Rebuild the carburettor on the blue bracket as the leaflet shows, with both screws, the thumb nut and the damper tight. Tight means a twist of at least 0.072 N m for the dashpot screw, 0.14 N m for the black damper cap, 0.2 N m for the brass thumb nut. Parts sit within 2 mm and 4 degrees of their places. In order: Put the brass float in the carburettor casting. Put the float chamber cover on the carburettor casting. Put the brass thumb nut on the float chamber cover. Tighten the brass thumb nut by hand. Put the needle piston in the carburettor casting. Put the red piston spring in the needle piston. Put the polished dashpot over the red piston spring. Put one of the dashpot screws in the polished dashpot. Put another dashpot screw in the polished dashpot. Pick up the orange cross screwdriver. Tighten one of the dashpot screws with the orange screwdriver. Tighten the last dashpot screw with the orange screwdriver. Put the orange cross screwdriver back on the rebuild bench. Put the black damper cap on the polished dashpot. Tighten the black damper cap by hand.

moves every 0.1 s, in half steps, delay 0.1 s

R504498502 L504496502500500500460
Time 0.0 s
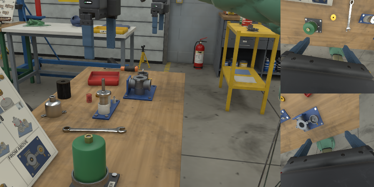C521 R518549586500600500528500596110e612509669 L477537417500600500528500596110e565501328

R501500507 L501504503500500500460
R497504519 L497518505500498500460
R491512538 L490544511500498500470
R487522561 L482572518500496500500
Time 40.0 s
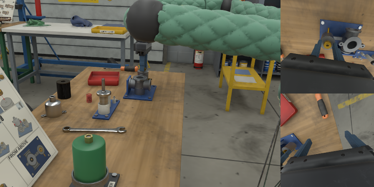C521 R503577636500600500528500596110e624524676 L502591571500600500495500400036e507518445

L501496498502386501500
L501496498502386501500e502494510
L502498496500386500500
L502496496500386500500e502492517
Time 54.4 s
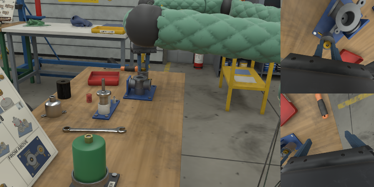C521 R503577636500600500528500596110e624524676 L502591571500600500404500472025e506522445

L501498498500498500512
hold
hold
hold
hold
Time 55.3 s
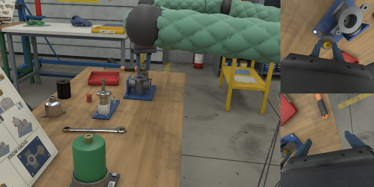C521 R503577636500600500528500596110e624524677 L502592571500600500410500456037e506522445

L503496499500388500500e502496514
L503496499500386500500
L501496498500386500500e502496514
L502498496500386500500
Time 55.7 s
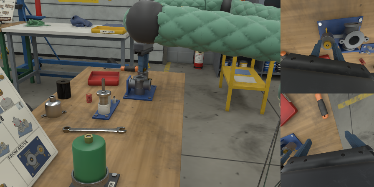C521 R503577636500600500528500596110e624524676 L502592571500600500475500403037e507519445

L502496496500388500500e502496514
L502496496500386500500
L501496498500386500500e503492513
L501498498500386500500
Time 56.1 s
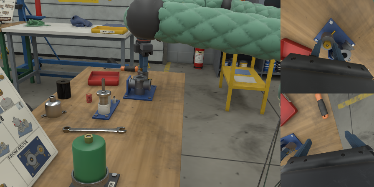C521 R503577636500600500528500596110e624524676 L502592571500600500545500411037e507517445

L501496498500388500500e503492513
L502496496500386500500
L501496498500388500500e503490515
L501498498500388500500
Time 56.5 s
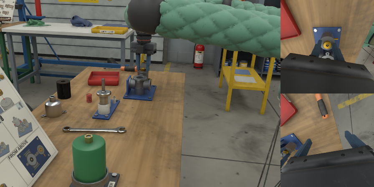C521 R503577636500600500528500596110e624524676 L502592571500600500598500482037e508512446

L501496498500388500500e503490515
L504496497500388500500
L504496497500386500500e503490515
L501498498500388500500
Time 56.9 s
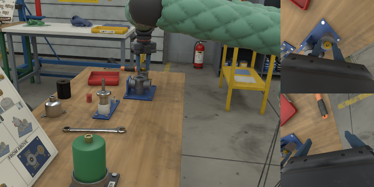C521 R503577636500600500528500596110e624524676 L502592571500600500580500560037e509508447

L501496498500386500500e504488518
L501496498500386500500
L501494498502386501500e506484519
L502498496500388500500
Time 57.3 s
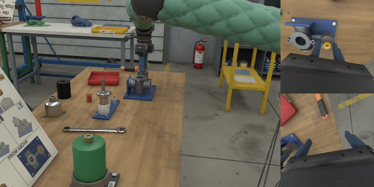C521 R503577636500600500528500596110e624524676 L502592571500600500510500600037e510503448

L502496496500388500500e506486519
L502498496500388500500
L501496498500386500500e509480522
L501496498500400500500
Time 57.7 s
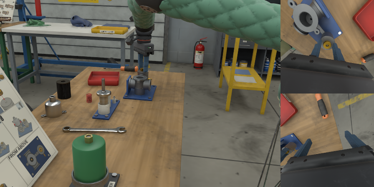C521 R503577636500600500528500596110e624524676 L502592571500600500433500575037e512497450

L501496498501420503500
L502498496502448501500
L502496496500478500500
hold
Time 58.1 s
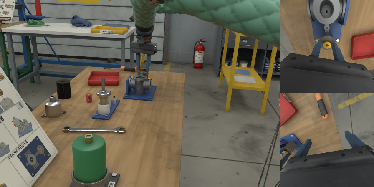C521 R504577636500600500528500596110e624524676 L502592571500600500406500533037e513494451

L501496498500500500500
L501496498500500500463
hold
hold
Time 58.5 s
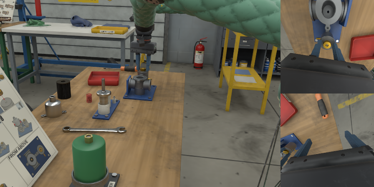C521 R503577636500600500528500596110e624524676 L502592571500600500405500533029e513494451

hold
hold
hold
L501498498502526501500e495516509
L501498498502556501500
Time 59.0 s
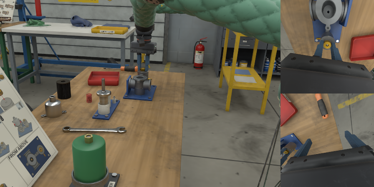C521 R503577636500600500528500596110e624524676 L502592571500600500406500534025e513494451

L501498498500584500500e489536503
L501498498500602500500
L501498498500612500500e488544501
L501498498500612500500
